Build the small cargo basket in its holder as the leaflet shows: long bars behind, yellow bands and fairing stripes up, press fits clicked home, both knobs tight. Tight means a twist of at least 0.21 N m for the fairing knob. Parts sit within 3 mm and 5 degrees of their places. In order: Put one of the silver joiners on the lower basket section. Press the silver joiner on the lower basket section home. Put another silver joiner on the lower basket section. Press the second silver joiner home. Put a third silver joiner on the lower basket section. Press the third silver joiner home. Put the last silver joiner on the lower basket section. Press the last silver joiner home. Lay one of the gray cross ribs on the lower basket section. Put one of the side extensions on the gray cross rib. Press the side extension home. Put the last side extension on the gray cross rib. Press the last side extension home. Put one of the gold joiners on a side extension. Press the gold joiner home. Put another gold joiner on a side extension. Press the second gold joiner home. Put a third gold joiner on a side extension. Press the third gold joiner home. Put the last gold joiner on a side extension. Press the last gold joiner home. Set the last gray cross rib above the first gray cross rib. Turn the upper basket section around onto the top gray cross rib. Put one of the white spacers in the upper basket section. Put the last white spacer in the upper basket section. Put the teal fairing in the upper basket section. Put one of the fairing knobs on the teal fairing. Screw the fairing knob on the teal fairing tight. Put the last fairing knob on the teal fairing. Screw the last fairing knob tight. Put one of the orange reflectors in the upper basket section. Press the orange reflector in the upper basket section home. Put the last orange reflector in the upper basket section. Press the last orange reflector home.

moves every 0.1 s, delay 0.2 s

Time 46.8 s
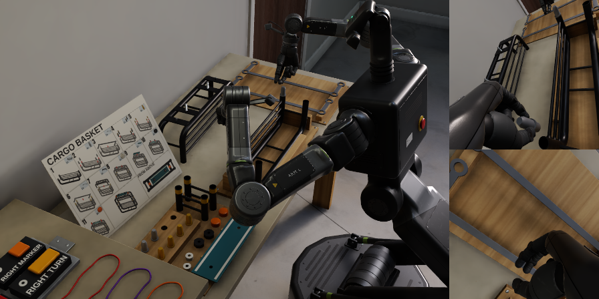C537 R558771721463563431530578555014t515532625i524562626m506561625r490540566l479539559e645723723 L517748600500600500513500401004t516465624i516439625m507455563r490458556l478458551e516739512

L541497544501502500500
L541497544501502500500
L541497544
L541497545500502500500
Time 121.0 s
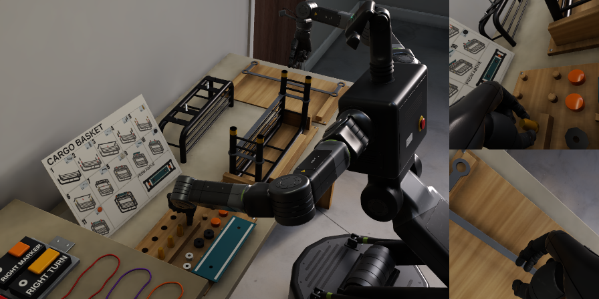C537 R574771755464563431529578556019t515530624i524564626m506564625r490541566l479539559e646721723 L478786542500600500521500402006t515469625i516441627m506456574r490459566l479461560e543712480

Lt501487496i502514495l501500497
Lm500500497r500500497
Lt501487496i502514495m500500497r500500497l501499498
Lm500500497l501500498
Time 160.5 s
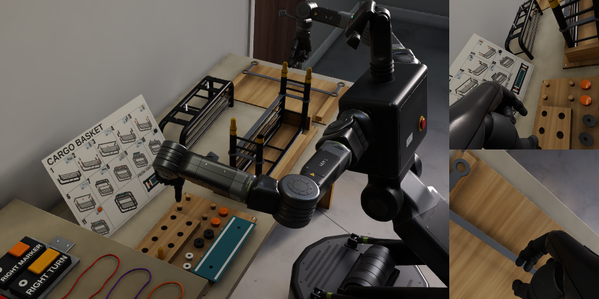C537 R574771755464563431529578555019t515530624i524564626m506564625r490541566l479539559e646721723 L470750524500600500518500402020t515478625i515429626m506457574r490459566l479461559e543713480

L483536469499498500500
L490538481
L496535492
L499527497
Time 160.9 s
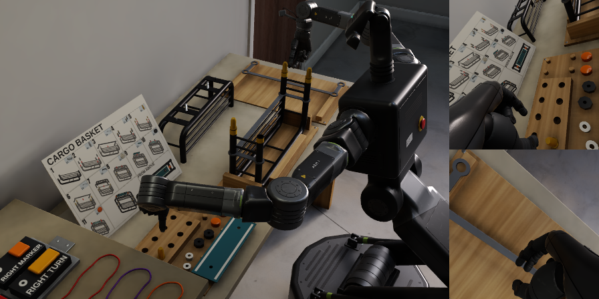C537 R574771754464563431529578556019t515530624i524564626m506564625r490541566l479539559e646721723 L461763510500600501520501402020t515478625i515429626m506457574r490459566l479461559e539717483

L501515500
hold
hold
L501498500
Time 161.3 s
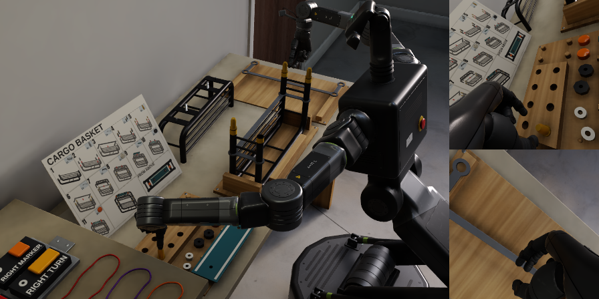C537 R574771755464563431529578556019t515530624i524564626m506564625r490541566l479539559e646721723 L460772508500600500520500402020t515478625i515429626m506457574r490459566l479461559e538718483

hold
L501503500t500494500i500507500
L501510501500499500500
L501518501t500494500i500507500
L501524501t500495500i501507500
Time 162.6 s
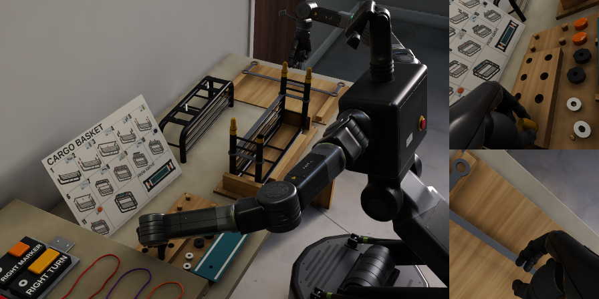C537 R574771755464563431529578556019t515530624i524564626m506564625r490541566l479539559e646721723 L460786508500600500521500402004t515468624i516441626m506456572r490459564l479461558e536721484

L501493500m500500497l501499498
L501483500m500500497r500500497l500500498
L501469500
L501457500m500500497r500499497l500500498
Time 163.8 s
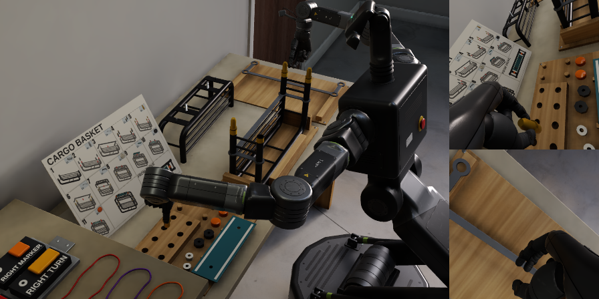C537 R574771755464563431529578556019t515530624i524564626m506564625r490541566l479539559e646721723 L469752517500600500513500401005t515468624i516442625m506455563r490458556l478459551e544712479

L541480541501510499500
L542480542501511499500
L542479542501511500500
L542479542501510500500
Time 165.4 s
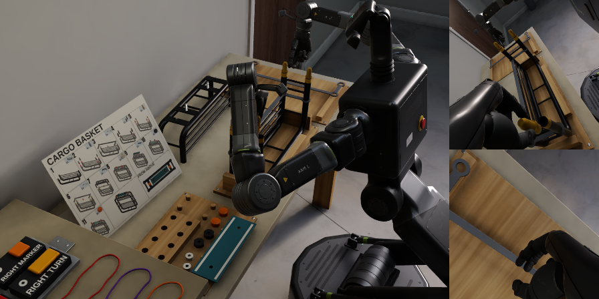C537 R574771755464563431529578555019t515530624i524564626m506564625r490541566l479539559e646721723 L530723579500600500462499407005t515468624i516442625m506455563r490458556l478459551e522723498

L501502499501500499500
hold
hold
L501505500
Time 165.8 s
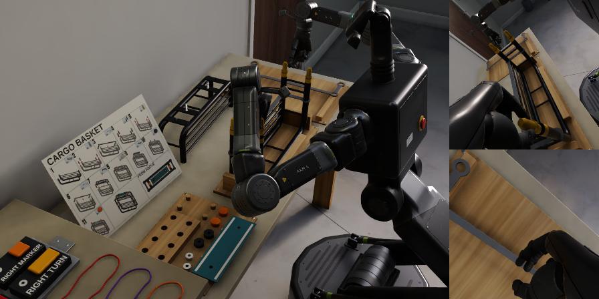C537 R574771755463563431529578555019t515530624i524564626m506564625r490541566l479539559e646721723 L531727580500600500461500408005t515468624i516442625m506455563r490458556l478459551e524724497

L501511501
L501516501
L500516500
L500510499
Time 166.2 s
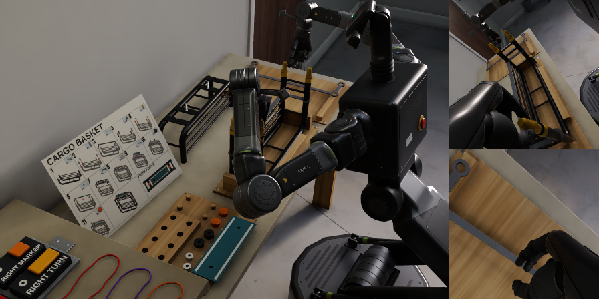C537 R574771755464563431529578555019t515530624i524564626m506564625r490541566l479539559e646721723 L531729580500600500461500408005t515468624i516442625m506455563r490458556l478459551e524724496

L501504499
hold
hold
hold
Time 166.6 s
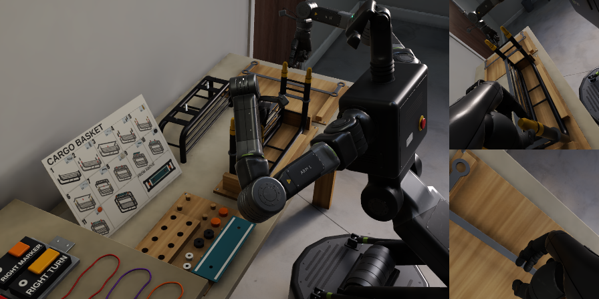C537 R575771755464563431529578555019t515530624i524564626m506564625r490541566l479539559e646721723 L531733580500600500461500408005t515468624i516442625m506455563r490458556l478459551e527724493

Lt501494498i501506498
Lt500499500i500501500
Lt500501500i500499500
Lt500501500i500498500
Lt500502500i500498500
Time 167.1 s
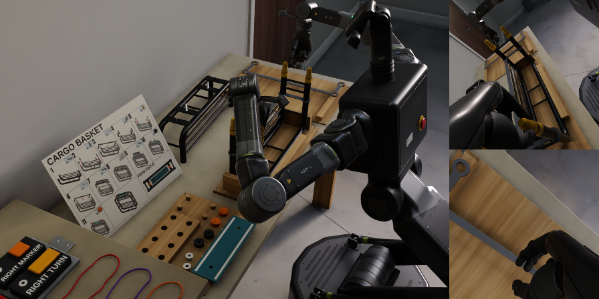C537 R574771755464563431529578555019t515530624i524564626m506564625r490541566l479539559e646721723 L531733580500600500461500408007t515470624i516441626m506455563r490458556l478459551e527724493

Lt500503500i499497500
Lt500506500i499492500m500501504r500500503l500500502
Lt500504500r500501504l500501503
Lm500501508r500503505l501502506
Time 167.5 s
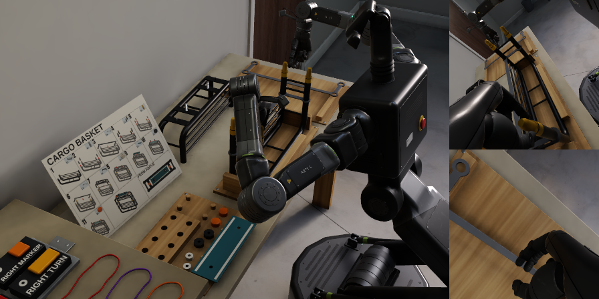C537 R574771755464563431529578555019t515530624i524564626m506564625r490541566l479539559e646721723 L531733580500600500461500408011t515472624i515438626m506455563r490458556l478459551e527724493

Lm500500505r500501505l500501504
L500495499m500499504r500500504l500500503e498497503
L500487499m500500502r500499503l500500502
L501479501m500500502r500500502l501501502
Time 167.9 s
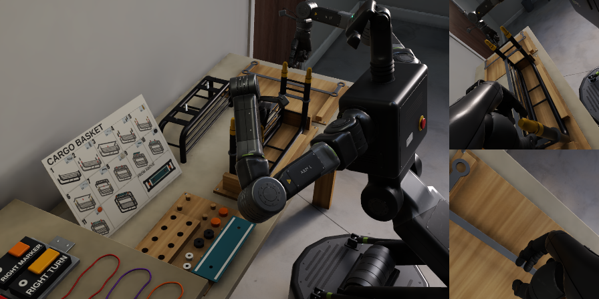C537 R574771755464563431529578555019t515530624i524564626m506564625r490541566l479539559e646721723 L531733580500600500461500408017t514476624i515431626m506456571r490460563l478460557e527724493

L504475505m500500502r500500502l501500502
L505481509m500500502
L506495511m500500502r500500501l500500501
L505507510
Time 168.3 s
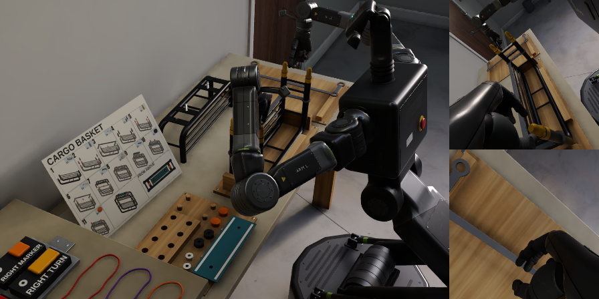C537 R574771755464563431529578555019t515530624i524564626m506564625r490541566l479539559e646721723 L532726582500600500461500408017t514476624i515431626m506456573r490459565l479461559e523724498

L504513505
L502512500
L501511499
L500504500t503497501
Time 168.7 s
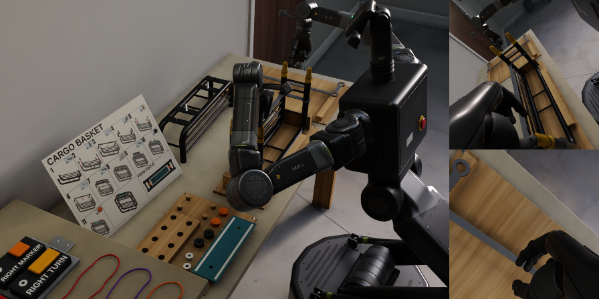C537 R575771755463563431529578556019t515530624i524564626m506564625r490541566l479539559e646721723 L533727585500600500462500408018t513477624i515431626m507456574r490460566l478461560e520725502

L500493500
L500488500t504496501
hold
L502495498t500499500
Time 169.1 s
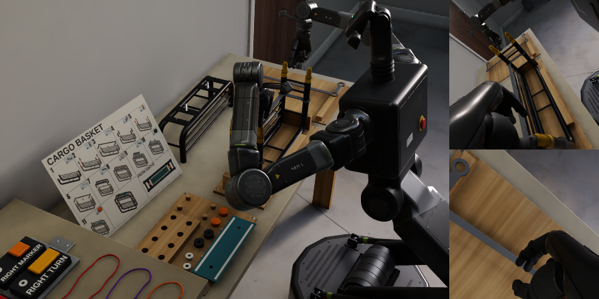C537 R574771755464563431529578555019t515530624i524564626m506564625r490541566l479539559e646721723 L533725585500600500461500408016t515475625i515431626m507456574r490460566l478461560e518724504

Lt499501500
hold
R500500499t500502500i500497499m500498500 L500498499
R501506499m500499500 L498491498500498500500
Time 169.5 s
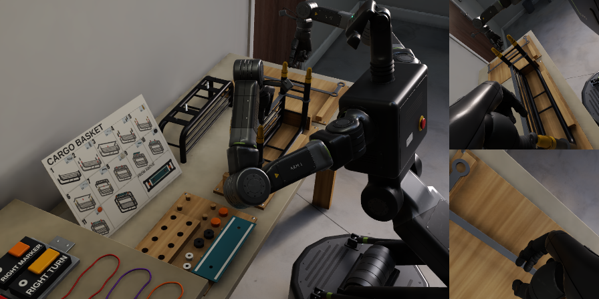C537 R575771755463563431529578555019t515530624i524564626m506564625r490541566l479539559e646721723 L534724585500600500461500408016t515475625i515431626m507456574r490460566l478461560e518724504

R501513499t501506498i499495498m500497499r500500498l500500498 L495483494500495500500
R502522500t500499500i499500500m500501500r500499500l500499500 L487482485500490500500
R501526500t500502500i500499500m500499500r500500499 L478487476500486500500
R501525499t500505499i500498500m500497499r500500498l500500499 L473492471500483500500
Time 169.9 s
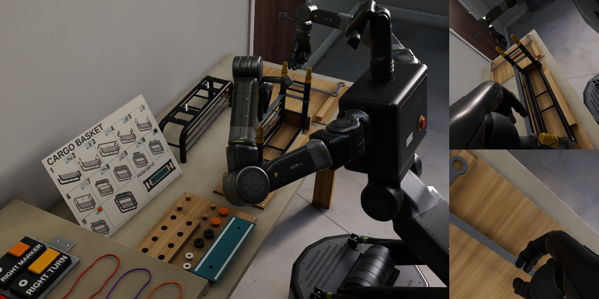C537 R575776755464563431529578555012t515534623i523560624m506562624r490540565l479539558e646723723 L531719583500600500467500405016t515475625i515431626m507456574r490460566l478461560e519722503

R500520499t501509498i500496499m500495499r500500497l501500497 L471494469500481501500
R500518499501501500500t500498501i500501501m500500501r500500501l500500501 L471494469500480501500
R500517498l500500502 L472494470500481500500
R500515497l500500502 L473494471500481500500
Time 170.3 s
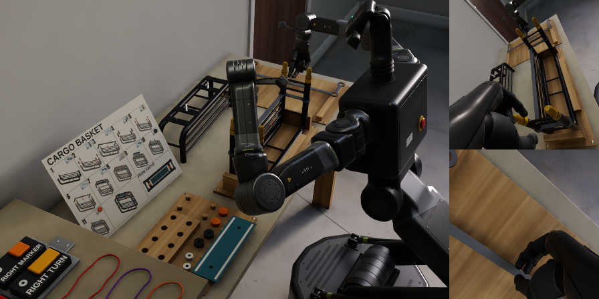C537 R575784755463563431529578555005t516539622i523558624m506559624r490540563l479539557e646726723 L521717572500600500489500401016t515475625i515431626m507456574r490460566l478461560e526720494

R499511496 L475495473500482500500
R497505494 L480495477499486501500
R496501492 L485496483499490500500
R497499492 L492498491500494500500
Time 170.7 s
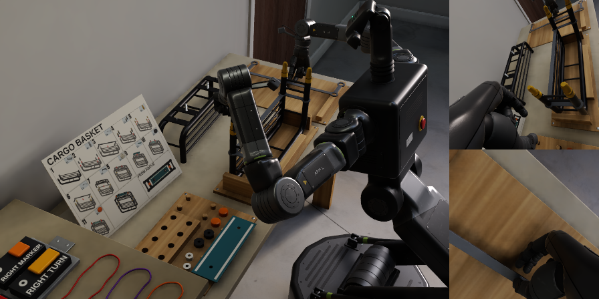C537 R574790753463563432530578556013t515533624i523561626m506561625r490540566l479539559e646729722 L509715561500600500516500401016t515475625i515431626m507456574r490460566l478461560e537716484

R498499493
R499499495m501501500 L501499500500500501500
hold
hold
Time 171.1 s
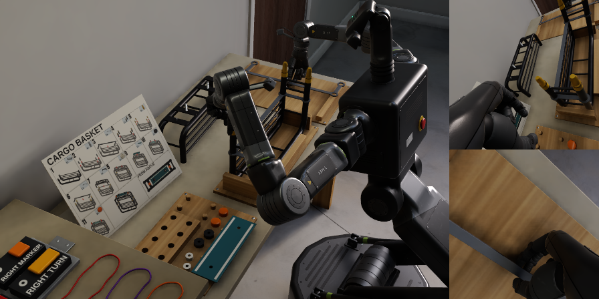C537 R573790751463563432530577556013t515533624i523561626m506561625r490540566l479539559e647729723 L507715558500600500521500402016t515475625i515431626m507456574r490460566l478461560e538716483

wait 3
R501500501 L502499500
hold
Rm499501501
hold
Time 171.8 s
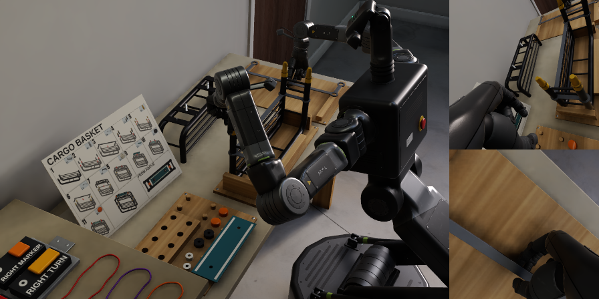C537 R573790751463563432530578556013t515533624i523561626m506560625r490540566l479539559e646729722 L507714559500600500521500402016t515475625i515431626m507456574r490460566l478461560e538716483

hold
R501497500493499503500t500505500i500494500m500495500
R501496500487499506500
R501496500488500506500t500505500i500498499m500499499
Rt500505500i500500499
R501497500t500504500
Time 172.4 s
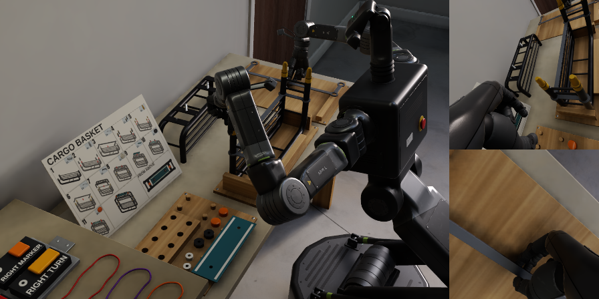C537 R573790751461554425526584547006t515537624i524558626m506558626r490540566l479539559e644731722 L507714559500600500521500402016t515475625i515431626m507456574r490460566l478461560e538716483

Rt500504500
Rt500502499i499497499m500497499
Rt501507497i499493498m500494498r500500498l500501499
Rt502514493i498490496m500491496r500500497l501500497
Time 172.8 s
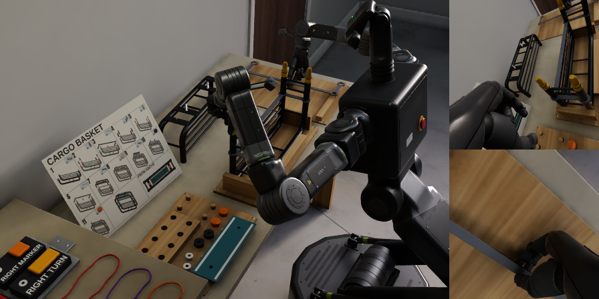C537 R573789751460551424524586545004t515542624i524560626m506560626r490540566l479539559e644731722 L507714559500600500521500402016t515475625i515431626m507456574r490460566l478461560e538716483

Rt502518492i498488496m500490495l501500497
Rr500500497l501501497
R501496499t501515493r500500497l501500498
R501488499l500500498
R501476500m499490496r500500497l500500498
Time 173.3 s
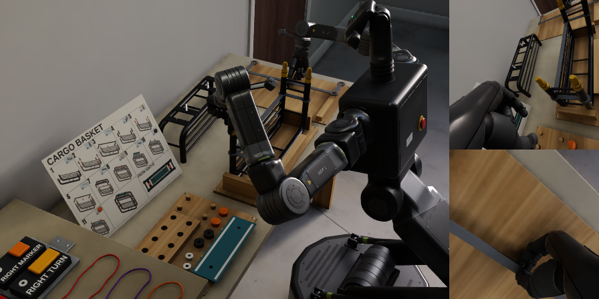C537 R573789751460551424524586545000t516544623i524558625m507559625r490540562l479540556e644731722 L507714559500600500521500402016t515475625i515431626m507456574r490460566l478461560e538716483

R500460500t502515494l500500498e503481502
R501447500
R501439500r499501498l500501498
R501437500
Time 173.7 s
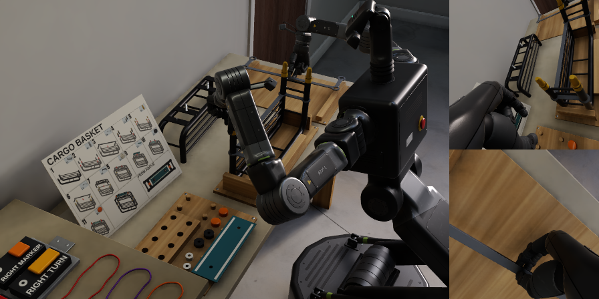C537 R573779751460551424524586545000t515544623i524558625m507559625r491540559l479539553e645725723 L507714559500600500521500402016t515475625i515431626m507456574r490460566l478461560e538716483

R500436499500501500500
R500437496500503500500r500501499l500501499
R498440487500508500500
R496444477500511500500
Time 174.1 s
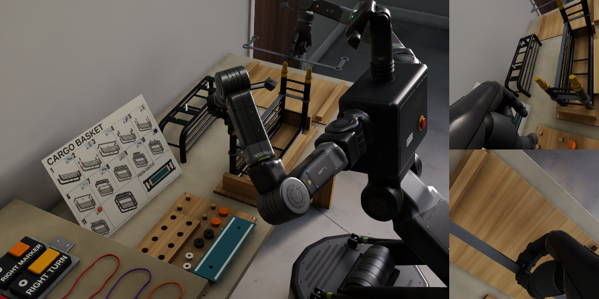C537 R573758751459551424525586545000t516544623i524558625m507559625r490541557l479541552e645718723 L507714559500600500521500402016t515475625i515431626m507456574r490460566l478461560e538716483

R492453463500513500500m499490495r500501499
R488463454500514500500
R486474447500516500500e518493499
R486481445499518500500e515495499
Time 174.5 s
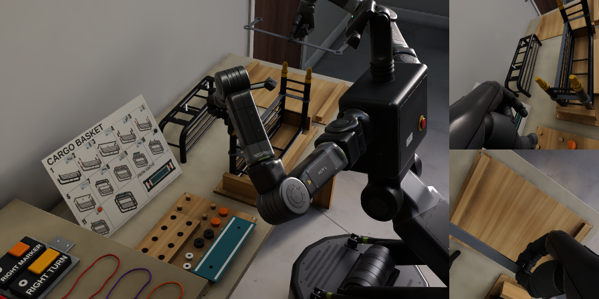C537 R570735741448552432532586541000t516544623i524558625m507559625r490542556l478541551e652711723 L507714559500600500521500402016t515475625i515431626m507456574r490460566l478461560e538716483

R486484444499520500500e511495499
R486485444499521500500e505493499 Le499501501
R485485443500521501500
R485484442500521501500
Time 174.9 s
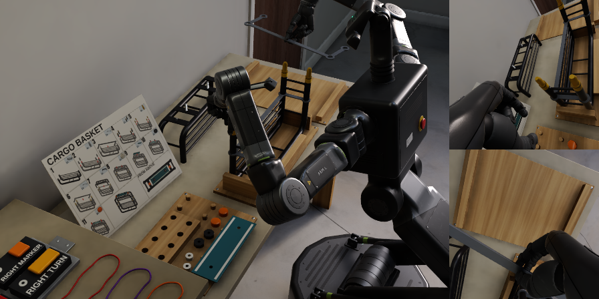C537 R563727720433552447541585532000t516544623i524558625m507558625r490542556l478541551e657708722 L507714559500600500521500402016t515475625i515431626m507456574r490460566l478461560e537716483

R485486443500521500500
R485486444499521500500
R485488444499521500500e470477494
R485490443499521500500e465472491
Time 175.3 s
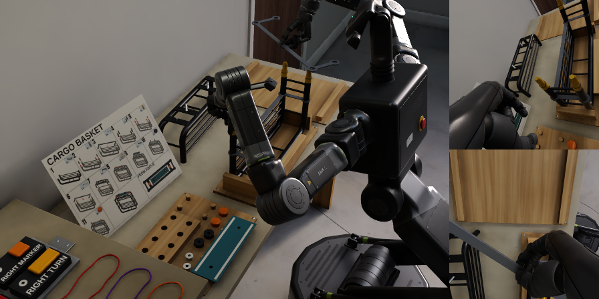C537 R556722699420552469548585519000t516544623i524558625m507559625r490542556l478541551e650703721 L507714559500600500521500402016t515475625i515431626m507456574r490460566l478461560e538716483

R485493443500521500500
R485495442500521500500
R484498442499521501500
R484500443499521501500
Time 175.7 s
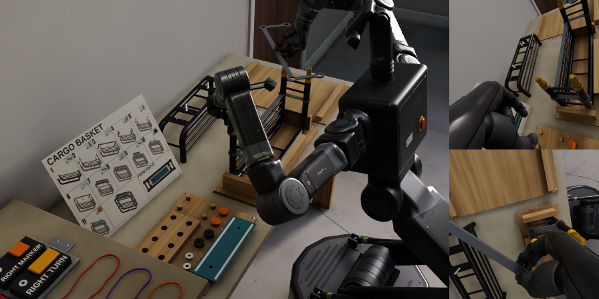C537 R549719677415552493552585505000t516544623i524558625m507558625r490542556l478541551e634692717 L507714559500600500521500402016t515475625i515431626m507456574r490460566l478461560e538716483

R484502442499521500500
R485502443500521500500
R485503444500520500500e451473451
R486503448500519501500e456477447
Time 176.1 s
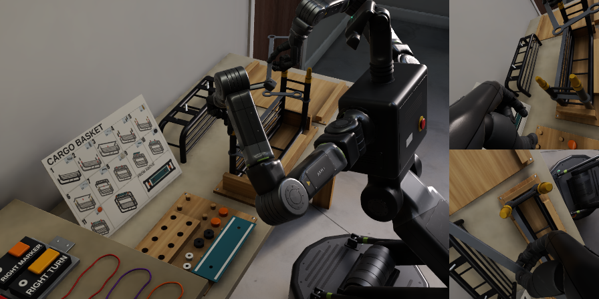C537 R542720655416552518551586489000t516544623i524558625m507558625r490542556l478541551e612680703 L507715558500600500521500402016t515475625i515431626m507456574r490460566l478461560e538716483

R488503457499516501500t502514494e466483454
R492502470499512500500
R497499485499506500500
R501499495
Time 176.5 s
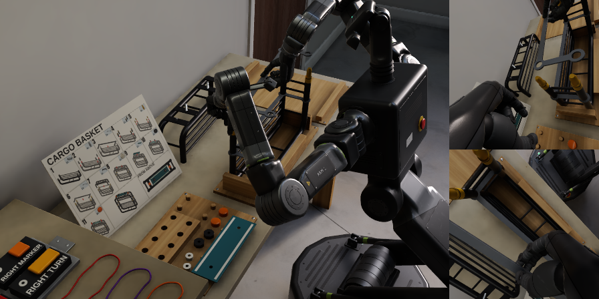C537 R536722636423551538546586478000t516544623i524558625m507558625r490542556l478541551e598673685 L507715558500600500521500402016t515475625i515431626m507456574r490460566l478461560e538715483

hold
hold
hold
Rl501499502
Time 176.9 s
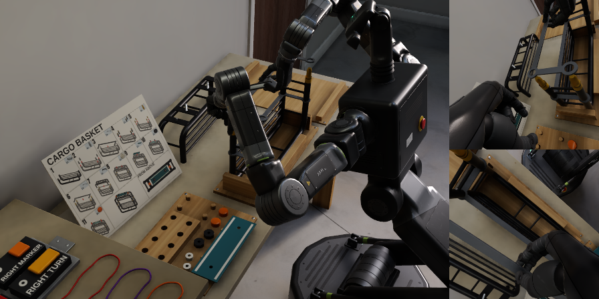C537 R536722634424552541546586476000t516544623i524558625m507558625r490542556l478541551e597673683 L507715559500600500521500402016t515475625i515431626m507456574r490460566l478461560e538716483

hold
Rl501499502
Rl501499502
hold
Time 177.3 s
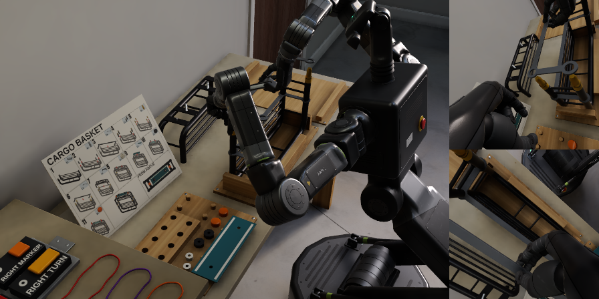C537 R535722634424552540546586476000t516544623i524558625m507558625r490543556l479540552e597673683 L507715558500600500521500402016t515475625i515431626m507456574r490460566l478461560e538715483

Rl501498501
hold
hold
hold
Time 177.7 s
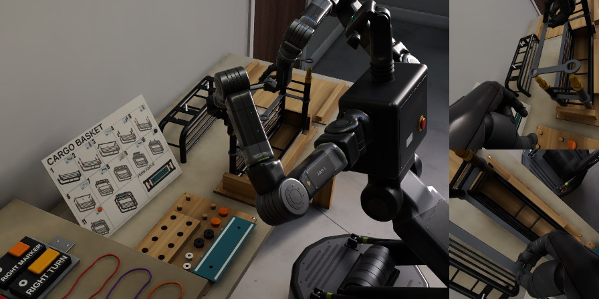C537 R536722634424552540546586476000t516544623i524558625m507558625r490543556l479539554e597673683 L507715558500600500521500402016t515475625i515431626m507456574r490460566l478461560e538715483

hold
hold
R502498501
hold
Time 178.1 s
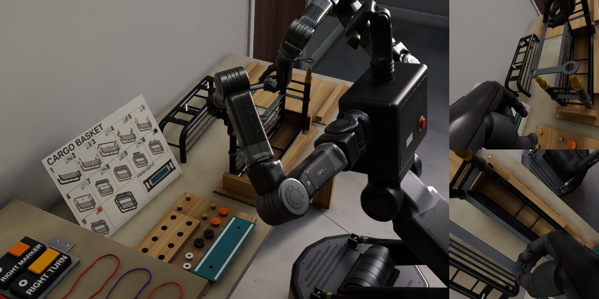C537 R536722634424552540546586476000t516544623i524558625m507558625r490543556l479538554e597673683 L507715558500600500521500402016t515475625i515431626m507456574r490460566l478461560e538715483

hold
hold
R501502499501501502500
R501505499501502503500
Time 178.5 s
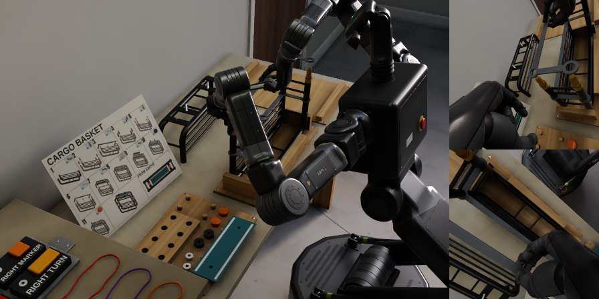C537 R536722634424552540546586476000t516544623i524558625m507558625r490543556l479538554e597673684 L507715558500600500521500402016t515475625i515431626m507456574r490460566l478461560e538715483

R501508499501502503500
R502508499
R502505500
hold
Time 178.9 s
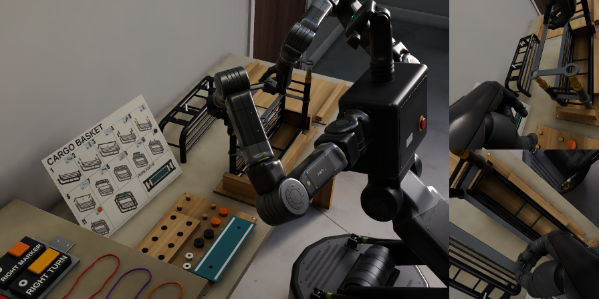C537 R535724634424549542542587476000t516544623i524558625m507558625r490543556l479538554e596673683 L507715558500600500521500402016t515475625i515431626m507456574r490460566l478461560e538715483

hold
hold
R501503500501500500500
R501507500502500501500
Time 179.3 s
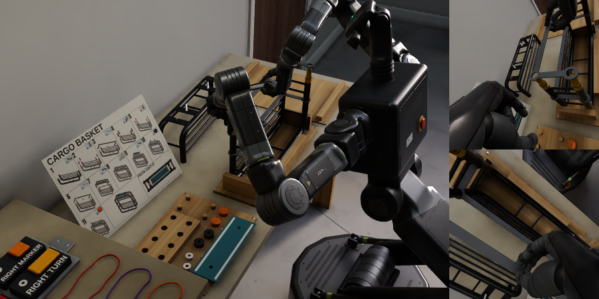C537 R535726634424548543542588476000t516544623i524558625m507558625r490543556l479538554e596673683 L507715558500600500521500402016t515475625i515431626m507456574r490460566l478461560e538715483

R501511500
R502511500
R502512500
R502512500
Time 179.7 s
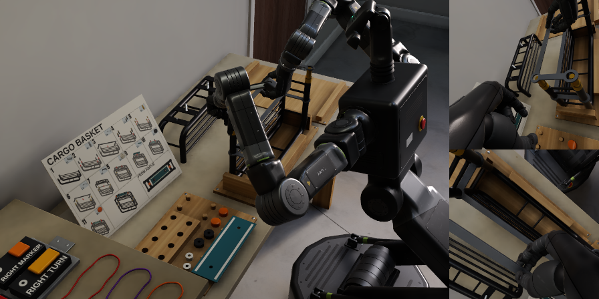C537 R535728634423547544541588478000t516544623i524558625m507558625r490543556l479538554e595674683 L507715558500600500521500402016t515475625i515431626m507456574r490460566l478461560e538715483

R502512500
R502510500
hold
R501501500
